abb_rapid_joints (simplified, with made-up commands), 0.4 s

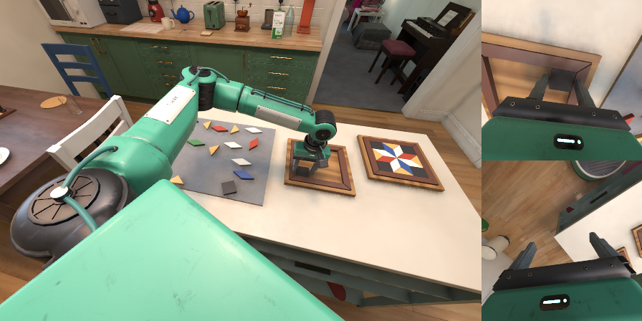R joints -6 119 13 111 119 -84 25, 458 -460 308, 0 0 -100, 0 100 0, 110. L joints 87 31 -100 96 86 -78 91, 591 111 38, 0 0 -100, -42 91 0, 55. Torso joints 640. Base. Head 38 49. Camera 116 46 578, 51 40 -76, 61 -79 0
T_ROB_R: MoveAbsJ [-6.2,119.0,12.6,111.3,118.8,-84.4,24.7], v10, fine, tool0;
T_ROB_R: g_MoveTo 110.0;
T_ROB_L: MoveAbsJ [86.5,30.5,-100.4,96.0,85.8,-78.0,91.3], v10, fine, tool0;
T_ROB_L: g_MoveTo 55.2;
Set_torso [640.4];
Set_base [0.0,0.0,0.0];
Set_head [37.5,49.3];

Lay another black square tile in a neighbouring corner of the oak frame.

T_ROB_R: MoveAbsJ [-6.2,119.0,12.6,111.3,118.8,-84.3,24.8], v10, fine, tool0;
T_ROB_L: MoveAbsJ [87.9,32.4,-99.4,98.1,86.9,-79.7,91.3], v60, fine, tool0;
T_ROB_L: g_MoveTo 59.2;
Set_base [0.1,-0.1,0.0];
